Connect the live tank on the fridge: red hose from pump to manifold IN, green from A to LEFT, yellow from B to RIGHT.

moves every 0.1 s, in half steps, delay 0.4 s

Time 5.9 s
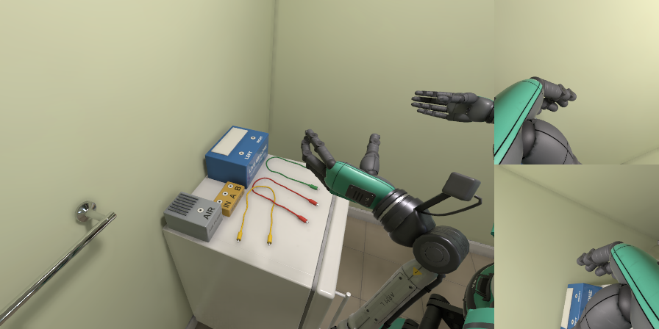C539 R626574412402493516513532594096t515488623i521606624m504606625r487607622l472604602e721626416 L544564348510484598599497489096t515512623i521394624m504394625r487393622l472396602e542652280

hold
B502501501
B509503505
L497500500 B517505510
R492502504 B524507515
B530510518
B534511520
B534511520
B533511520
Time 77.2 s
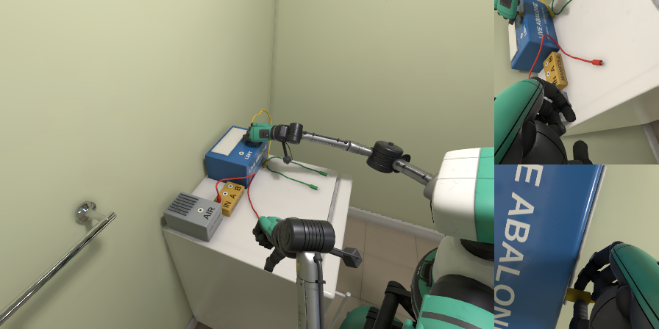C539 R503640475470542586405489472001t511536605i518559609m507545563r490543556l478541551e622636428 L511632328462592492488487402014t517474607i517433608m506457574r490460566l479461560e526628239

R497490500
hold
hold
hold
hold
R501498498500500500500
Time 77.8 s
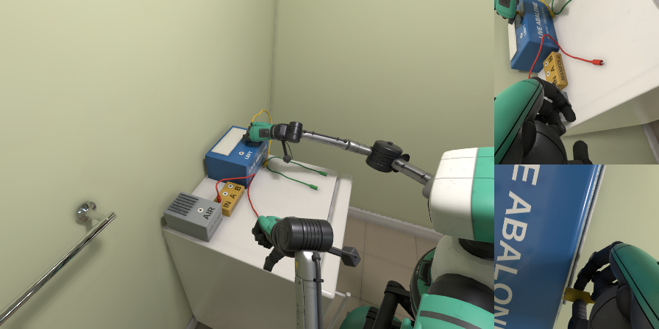C539 R503639475471543586404490473001t513536606i519558609m507545563r490543556l478541551e622636428 L511632329462592492488486402014t517474607i517433608m506457574r490460566l479461560e526628239

hold
hold
hold
hold
hold
hold
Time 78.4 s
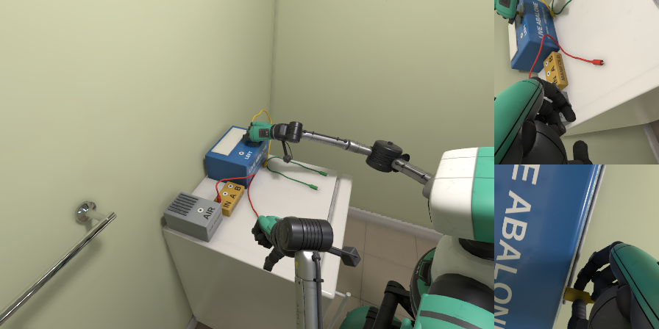C539 R503639475471542586404490473001t513536606i519558609m507545563r490543556l478541551e622636428 L511632329462592492488487402014t517474607i517433608m506457574r490460566l479461560e526628239

hold
R500496500t502518489i503480487 L501502506500502497500
R498496499t500506497i501493497 L500508513498504496500
Rt500499500i500501500 L499516526496508489500
R500498500t500499500 L500524537494512485500
R500502500t500498500i500502500 L500534552494516479500
R501504498t500498499i500502499 L500540562492520475500
R502500491t500494500i499507499m500499502r500499502l500499501 L499544570492522472500
R506496484t502491501i498508499m500499506r500499504l500499503 L498544571492522472500
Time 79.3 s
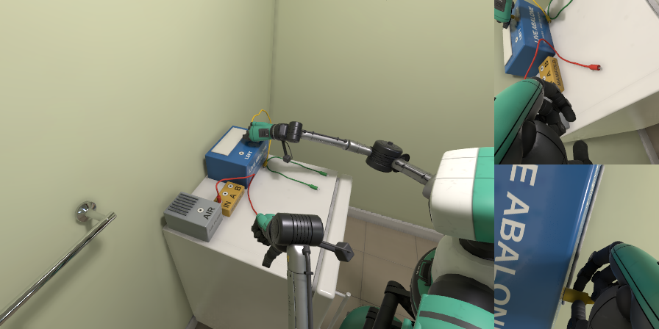C539 R503639474471542586404490473003t513534607i519559609m507545563r490543556l478541551e622636428 L511634333467594492483486403014t517474607i517433608m506457574r490460566l479461560e524629242

R511490475t503494500i499505499m500498507 L499544570492522472500
R518484469497502503500t503499500m500499507r500499506l501499506 L499544570491522474500
R534476463492502504500m500500505r500500504l500500504 L501544571491522474500
R549466466488500505500m500501504r500500503l500500503 L501542571493522474500
R567454470482500509500r500500502l500500502 L499544570493522474500
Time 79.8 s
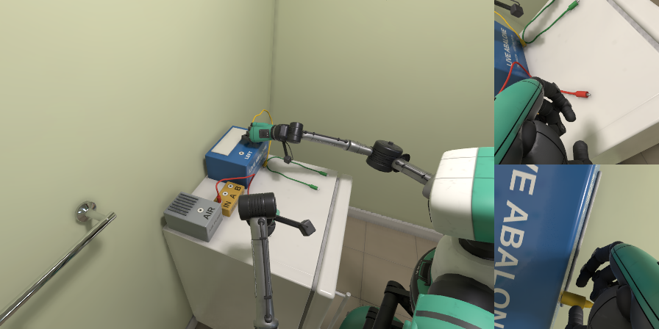C539 R504639472471542586404490473014t514526607i518567608m507544567r490542559l478540553e622636428 L511645350489599489462485409014t517474607i517433608m506457574r490460566l479461560e517633260

R580448470477500512500r500500502 L499544570491522474500
R588444472474502512500e577486523 L501544571491522474500
R593442473471502513500r500499501 L500542568492520475500
R596440473471500513500r500499501l501499501 L500538560494518479500
R594442472471500513500 L500530547496514483500
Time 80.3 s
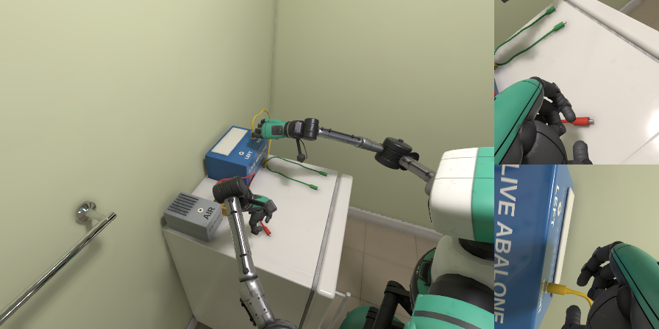C539 R516631463469549581405482474014t517527607i518567608m507544574r490541564l478540558e632636433 L512657368511597480441491420014t517474607i517433608m506457574r490460566l479461560e515638284

R594440472471502513500 L500520531496510489500
R594440472471502513500 L499510517498506493500
R594440472471500513500 L499502507
R590442473471500513500
R579450477475500511500e566482490
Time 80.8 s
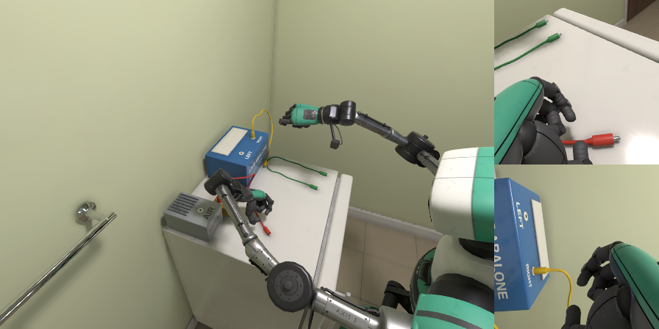C539 R538618456463562569408467480013t517527607i518567608m507544574r490540566l479539560e653633437 L513667382526592472428499431014t517474607i517433608m506457574r490460566l479461560e524636313

R565460481480500509500
R546472489485500506500 L500500500
R528482492490500502500
R511492496496500502500
hold
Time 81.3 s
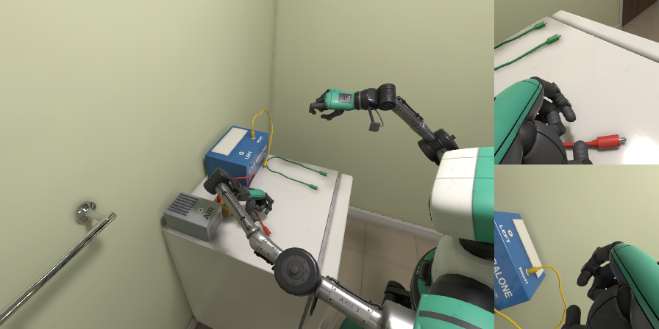C539 R563604448455573552413452490013t517527607i518567608m507544574r490540566l479539560e672630436 L513668385528591470426501433014t517474607i517433608m506457574r490460566l479461560e528634320

hold
hold
R501498498 L504504493
L506510484500502500500
L508518475
L512524471499502502500e476528451
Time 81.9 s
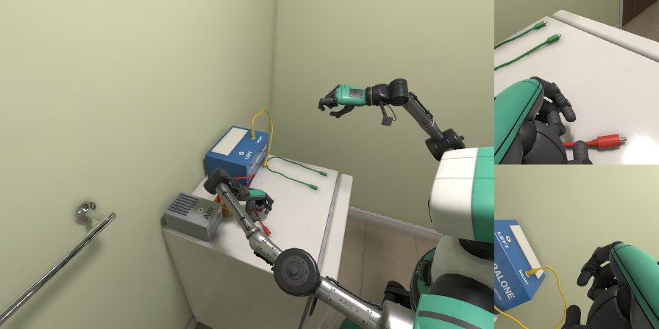C539 R568601446453574547414450493013t517527607i518567608m507544574r490540566l479539560e677629435 L513668385528591470426501433014t517474607i517433608m506457574r490460566l479461560e528634320

L513528472499502502500e479526454
L511526478500502500500
L507520488
L502512494
hold
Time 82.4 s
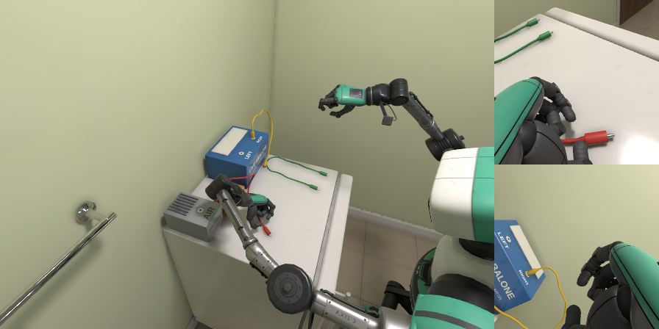C539 R568601446453574547414450493013t517527607i518567608m507544574r490540566l479539560e677629435 L514671381527591470425500434014t517474607i517433608m506457574r490460566l479461560e523640312

L500502500
hold
hold
hold
L500502500
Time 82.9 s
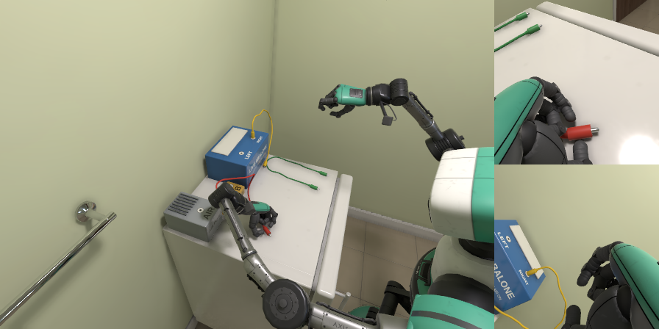C539 R568601446453574547414450493013t517527607i518567608m507544574r490540566l479539560e677629435 L516676377527591469425500434014t517474607i517433608m506457574r490460566l479461560e522643306

L500506500
L500508500
L500508500
L501508498
L501510498
L500498500
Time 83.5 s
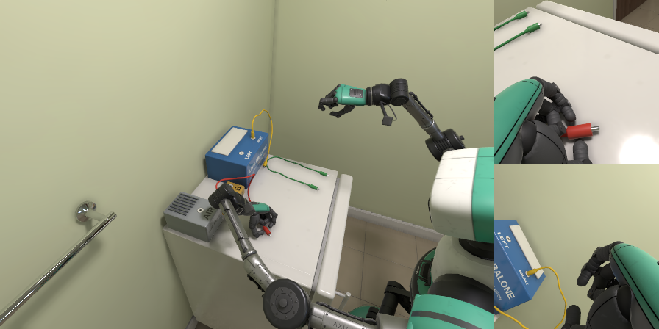C539 R568601446453574547414450493013t517527607i518567608m507544574r490540566l479539560e677629435 L516678377527591469425500434014t517474607i517433608m506457574r490460566l479461560e522644307

L500498500
hold
hold
hold
hold
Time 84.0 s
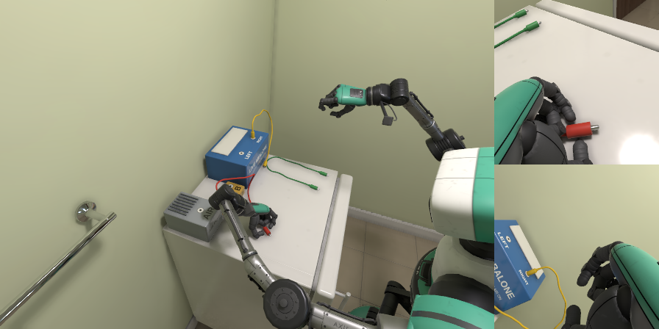C539 R568601446453574547414450493013t517527607i518567608m507544574r490540566l479539560e677629435 L516678377527591469425500434013t517473606i517433607m506457574r490460566l479461560e522644307

hold
hold
L501500498500502500500t500496500i500504500
Lt500495500i501505500
hold
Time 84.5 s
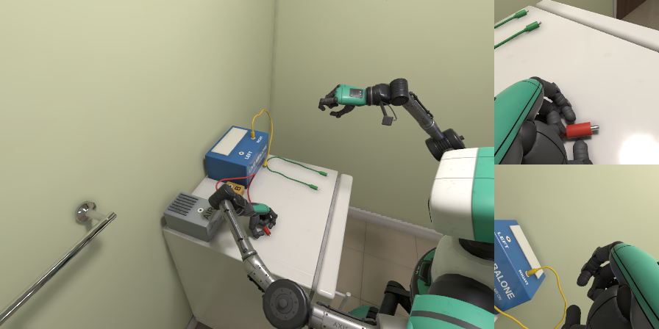C539 R568601446453574547414450493013t517527607i518567608m507544574r490540566l479539560e677629435 L516678377527591469425500434013t517473606i517433607m506457574r490460566l479461560e522644307

Li501505500
Li500505500
Lt500498500i500505500
Lt500501500i500501500
Lt501490496i502510495m500500499r500500498l500500499
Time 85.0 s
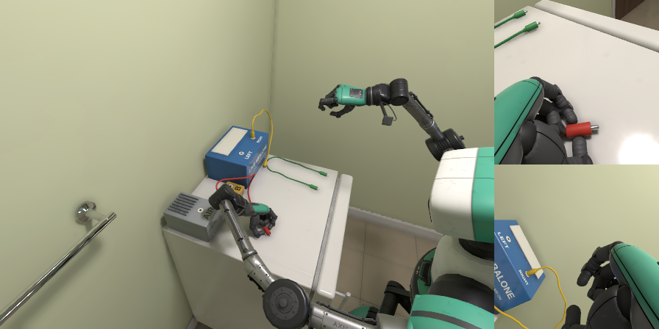C539 R568601446453574547414450493013t517527607i518567608m507544574r490540566l479539560e677629435 L516678377526591469424500435007t518469606i518437608m506457574r490460566l479461560e522644307

Lt502480489i504519488m500500497r500500497l501500497
Lt504474483i506524482r500500497
Lt503477486i505520486m500500497r500500497l501499497
L500498500t502482490i503516490m500500497r500500497l501499497
Lt501486493i502513494m500500497r500500497
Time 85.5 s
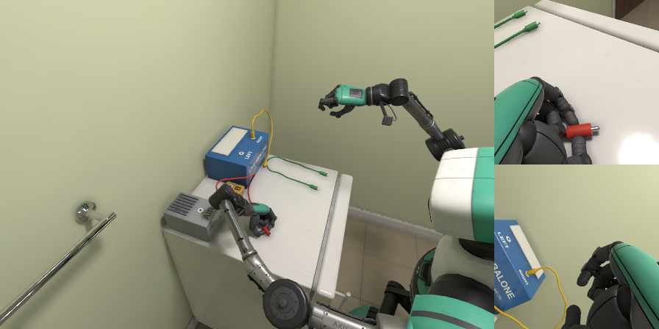C539 R568601446453574547414450493013t517527607i518567608m507544574r490540566l479539560e677629435 L516678377526591469424500435003t518467606i519442607m507457573r490460565l478461559e522644307

Lt501488493i502512494m500500497r500500497l500500498
Lm500500497r500500497l500500498
hold
Lt502487493i495510494m500500497r500499498l500499498
hold
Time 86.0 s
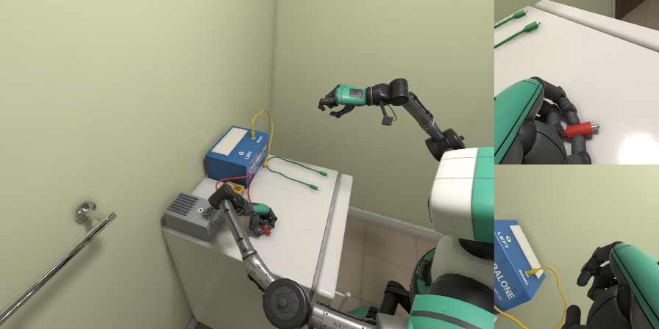C539 R568601446453574547414450493013t517527607i518567608m507544574r490540566l479539560e677629435 L516678377526591469424500435001t518466607i521443608m507457568r490460560l479460554e522644307

hold
Lm500499499r499499499l500499499
hold
hold
Lm500499499r500498499
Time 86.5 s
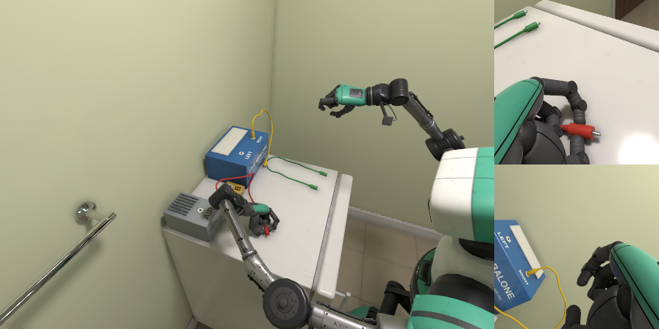C539 R568601446453574547414450493013t517527607i518567608m507544574r490540566l479539560e677629435 L516678377526591469424500435000t516466606i527445607m507457564r491459557l479459552e522644307

hold
hold
hold
hold
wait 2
Lt503488494i494509495
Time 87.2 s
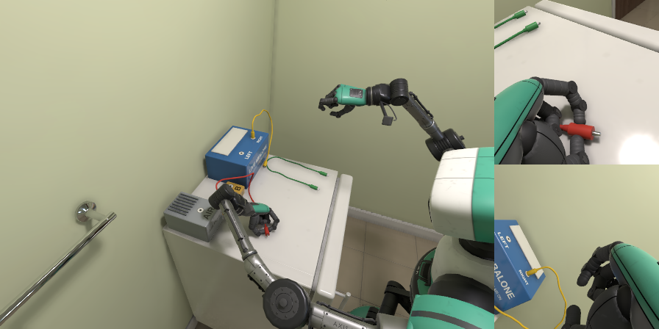C539 R568601446453574547414450493013t517527607i518567608m507544574r490540566l479539560e677629435 L516678377526591469424500435001t516466606i527445607m507455562r490457556l478458551e522644307

Lt501495498i495504498
Lt500501500i500501500
Li503500499
Lt500502500i503500499
Lt500503500i502499499
Lt500505501i501496500m500501502r500501501l500501501
Lt500510500i497489500m500501506r500501502
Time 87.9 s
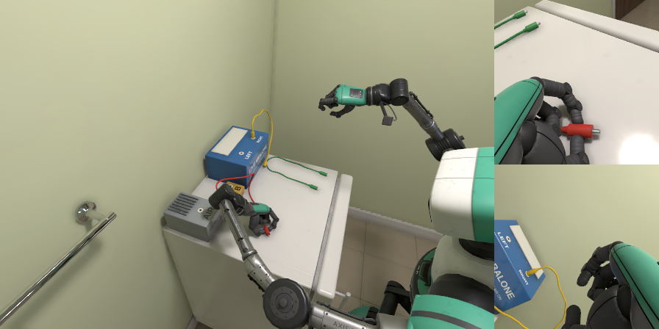C539 R568601446453574547414450493013t517527607i518567608m507544574r490540566l479539560e677629435 L516678377526591469424500435002t516466607i524443608m507455562r490457556l478458551e522644307

Lt501510500i493490500r500502506l500502505
Lt501508500i492494500m500500506r500501504l500501504
Lt501502500i494498500m500500506r500501507l501502504
Lt500498500r500501506l501501504
L500498500t500497500i498500500m500500503r500501507l501500504
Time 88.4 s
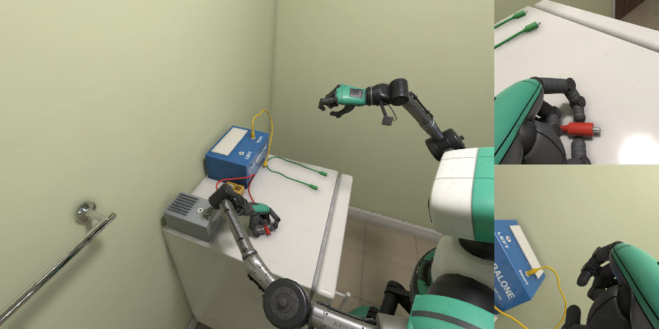C539 R568601446453574547414450493013t517527607i518567608m507544574r490540566l479539560e677629435 L516678377526591469424500435010t516472607i528438608m507456565r490458557l478459552e522644307

Lt500497500i498500500l500500502
L500496500t500498500l500500501
hold
Li499501500
hold
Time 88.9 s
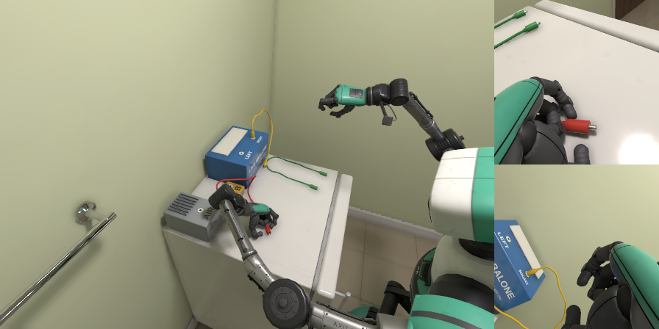C539 R568601446453574547414450493013t517527607i518567608m507544574r490540566l479539560e677629435 L516678377526591469424500435019t517477606i519431608m507456573r490460565l479461558e522644307

hold
Lr499499500
Lr499499499
hold
Lr500499498
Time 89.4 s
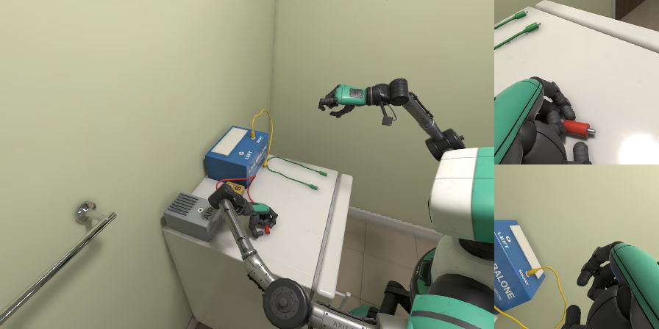C539 R568601446453574547414450493013t517527607i518567608m507544574r490540566l479539560e677629435 L516678377526591469424500435016t517475606i517431608m507456574r490460568l479461559e522644307

hold
L504500501
L509500502502502501500r500500499
L516498503502504501500
L522498505502506501500
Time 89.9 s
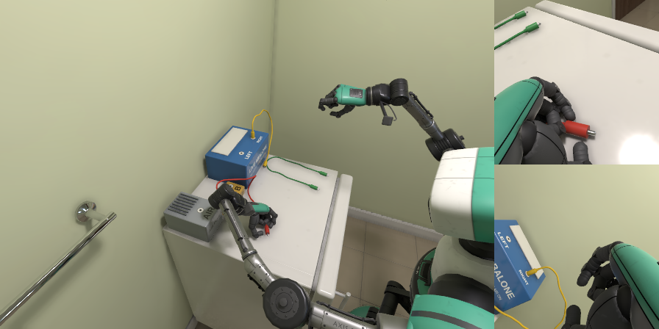C539 R568601446453574547414450493013t517527607i518567608m507544574r490540566l479539560e677629435 L516678377526591469424500435016t517475606i517432608m507456574r489460568l479461559e522644307

L525500508502506501500r500501500
L524500509502506501500
L520498507500506500500
L515498504500504500500
L509500502
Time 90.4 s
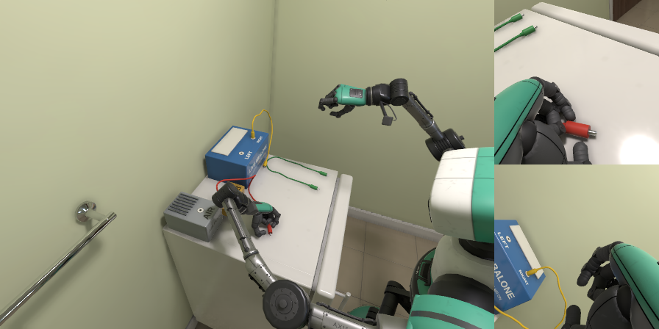C539 R568601446453574547414450493013t517527607i518567608m507544574r490540566l479539560e677629435 L519678378525592469422500437016t517475606i517432608m507456574r490459566l479461559e522645307

hold
hold
L500498500r501500500
L500498500500502500500
L502498501500506500500
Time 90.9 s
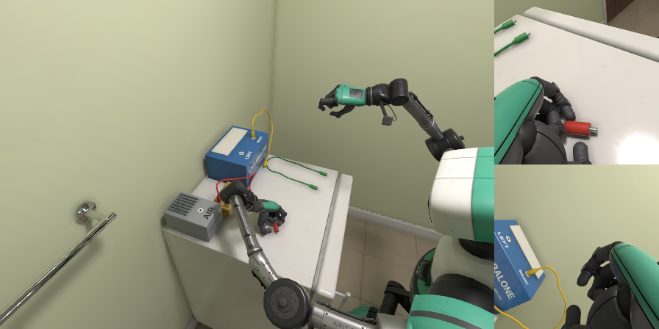C539 R568601446453574547414450493013t517527607i518567608m507544574r490540566l479539560e677629435 L523678380523592468420500440016t517475606i517432608m507456574r490460566l479461559e523645308

L501500498502514501500r500499501
L501500498503524503500
L501500498504532501500r499500500
L503500500504534501500
L503500500503536503500e514478533
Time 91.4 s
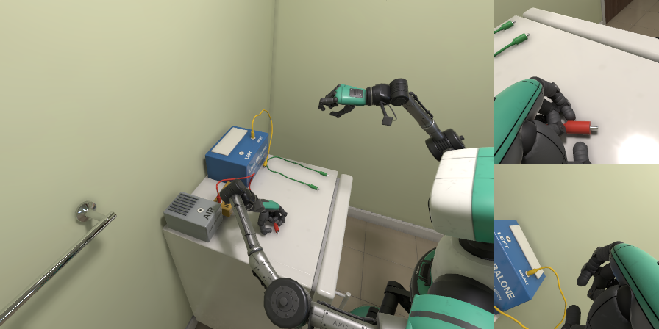C539 R568601446453574547414450493013t517527607i518567608m507544574r490540566l479539560e677629435 L523678380523592468419500442016t517475606i517432608m507456574r491460566l479461559e523645308

L501498498503532503500
L501498498502524501500e509476518
L500500500502514501500
hold
hold
